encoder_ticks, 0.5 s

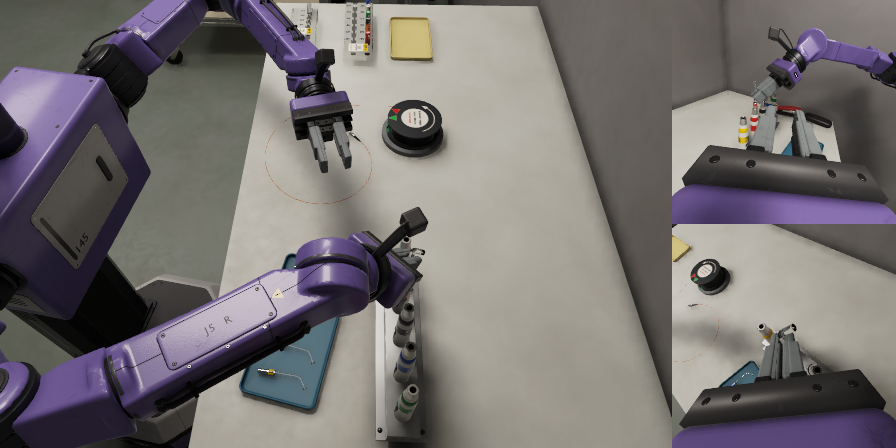R joints 120 28 67 75 117 53 -34, 657 -30 206, 40 59 -71, 83 -56 0, 6. L joints 121 70 62 119 22 -22 89, 524 100 253, 42 -91 -2, -91 -42 0, 26. Torso joints 606. Camera 634 -388 816, -12 55 -83, 98 20 -1
3410,2362,2806,2904,3381,2654,1663,6,3429,2840,2750,3396,2296,1794,3055,26,606

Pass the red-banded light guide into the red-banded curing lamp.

3388,2355,2802,2893,3381,2650,1656,0,3425,2836,2751,3390,2299,1792,3055,26,605
